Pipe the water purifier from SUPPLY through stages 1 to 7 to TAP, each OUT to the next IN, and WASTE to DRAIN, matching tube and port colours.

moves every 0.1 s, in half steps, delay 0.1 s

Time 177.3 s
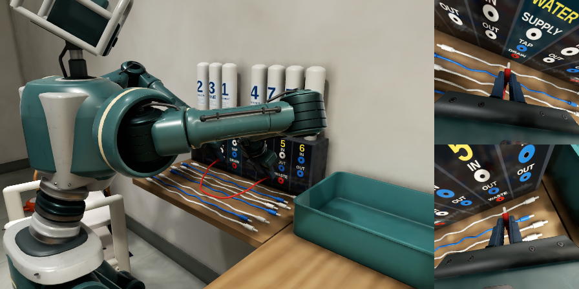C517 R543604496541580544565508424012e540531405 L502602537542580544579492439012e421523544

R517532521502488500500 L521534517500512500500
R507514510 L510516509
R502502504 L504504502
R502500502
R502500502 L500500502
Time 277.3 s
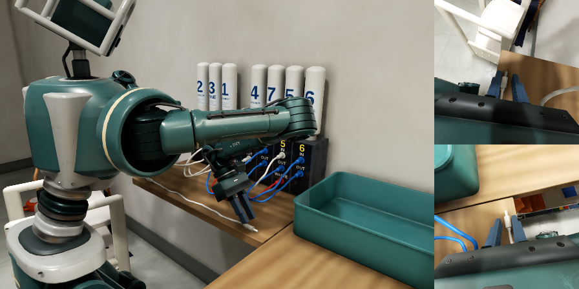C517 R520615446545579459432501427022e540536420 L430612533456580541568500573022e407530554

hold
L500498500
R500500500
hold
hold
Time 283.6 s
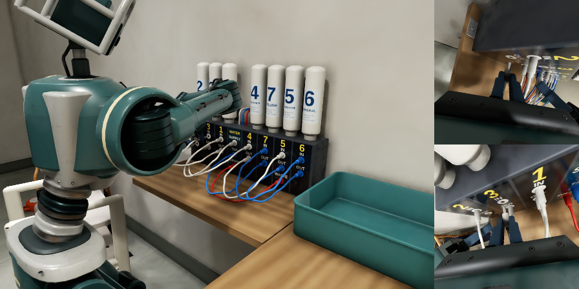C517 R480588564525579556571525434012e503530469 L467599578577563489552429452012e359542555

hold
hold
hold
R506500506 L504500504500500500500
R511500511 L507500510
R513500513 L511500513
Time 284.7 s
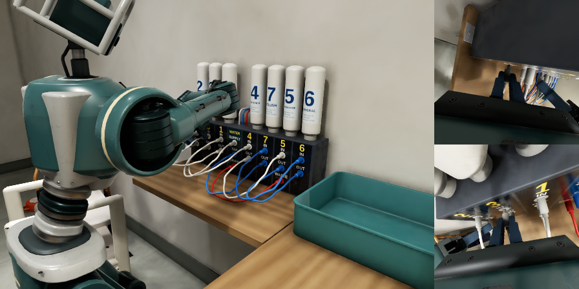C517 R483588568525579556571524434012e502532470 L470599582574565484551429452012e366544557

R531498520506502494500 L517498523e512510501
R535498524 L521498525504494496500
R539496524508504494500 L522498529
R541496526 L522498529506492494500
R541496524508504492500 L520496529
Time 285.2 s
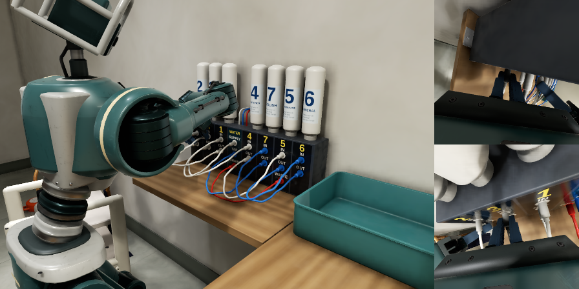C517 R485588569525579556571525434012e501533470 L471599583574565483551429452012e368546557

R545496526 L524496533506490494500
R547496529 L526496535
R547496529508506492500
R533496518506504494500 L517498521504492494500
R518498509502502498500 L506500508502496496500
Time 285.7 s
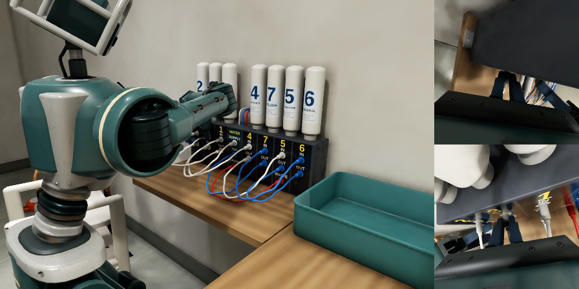C517 R485588570526579556571525434012e501533471 L472598584574565484551429451012e369547557

R506498500500502500500 L498500498500498498500
R498498494500502500500 L494502492500500500500
R496500494 L495502490
L495502490498502502500
R498498494498500500500
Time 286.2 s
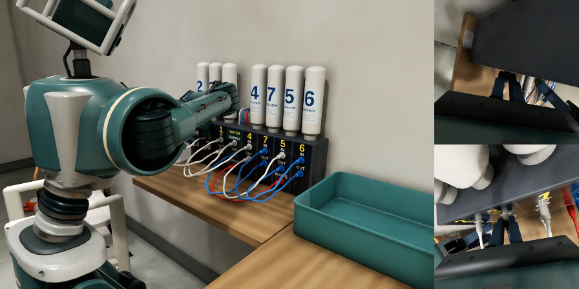C517 R485588570525579556570525434012e502532471 L472598584575564485551429451012e367546557

hold
hold
R498498498500500500500 L498498498500500500500
hold
hold
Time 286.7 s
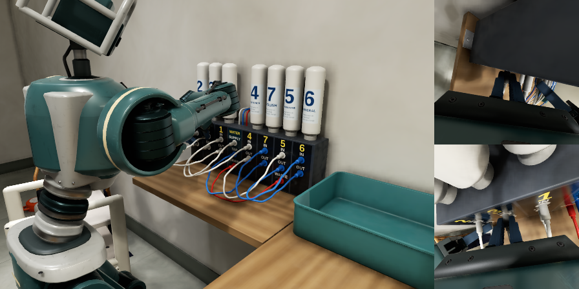C517 R485588569525579556571525434012e501532470 L472598584575564485551429452012e367547557

hold
R500498498 L500498500500500500500
hold
hold
hold
R500500500 L500500500
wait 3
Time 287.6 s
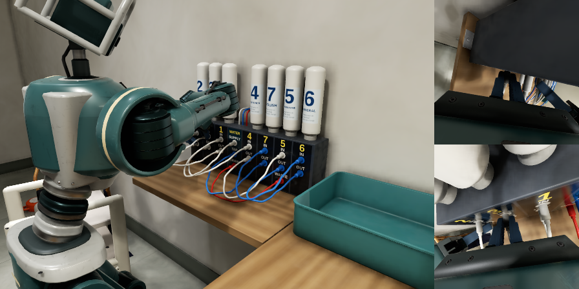C517 R485588569525579556571525434012e501532470 L472598584575564485551429452012e367547557

hold
R500500500500500500510 L500500500500500500510
hold
hold
hold
R496494494 L490494497500502502500
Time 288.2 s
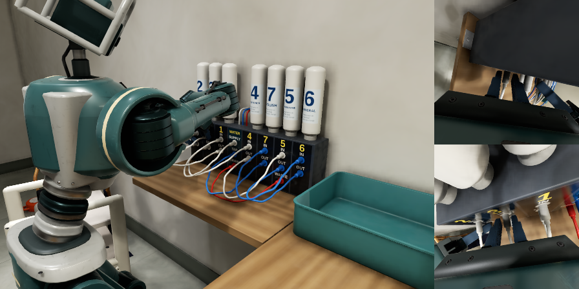C517 R485588569525579556571525434022e501532470 L472598584575564485551429452022e367547557

R489480481 L470480494
R482466467498502500500 L452458493500502502500
R476456459498502498500 L440432491504500504500
R477456449498500498500 L443416483510500507500
R483462435496500496500 L452416467515498511500
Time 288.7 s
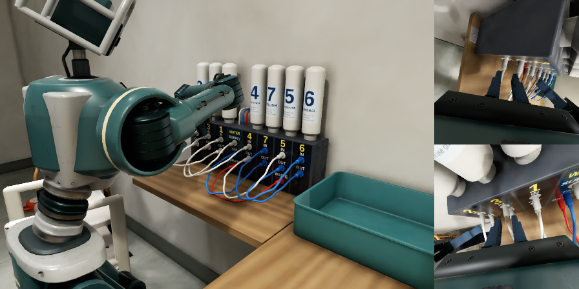C517 R481581562526579555571524433022e504527468 L462588582573566486553431450022e358542555

R498468418494500494500 L462428452521498513500
R515472399492500492500 L469446442527496515500
R528472383493500490500 L473460436529496518500
R535472378493502490500 L475468435531498518500
R536474384492502492500 L477472441529498518500
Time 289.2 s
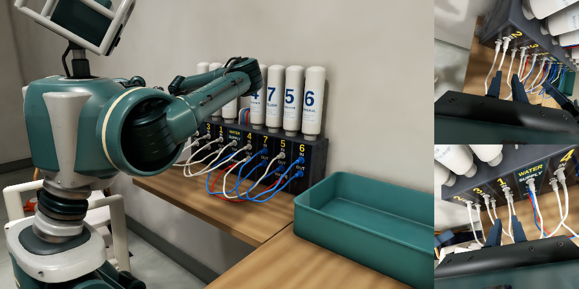C517 R485571534532580551572515432022e518514452 L452571566563578506563454437022e344534549

R531478400492500494500 L481476449523496515500
R522486425494500494500 L486482463517496511500
R512492459 L491490479510498507500
R507496484 L496496492504500502500
R502500496
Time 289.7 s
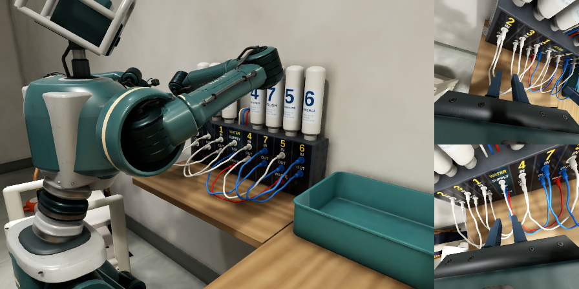C517 R490568518536580549572510432022e525509441 L448567558556581519568469433022e344532549

hold
hold
hold
hold
hold
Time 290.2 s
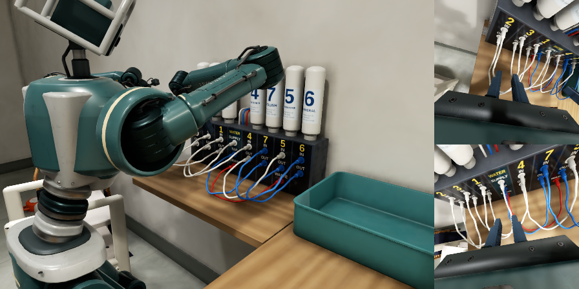C517 R490568517536580549572509432022e525509441 L449567558556581519568469433022e344532549

hold
hold
hold
hold
hold
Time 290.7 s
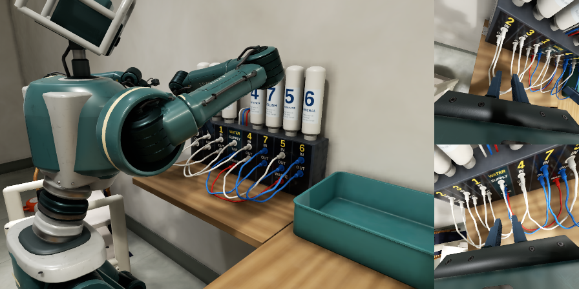C517 R490568517536580549572509432022e525509441 L449567558556581519568469433022e344532549

done
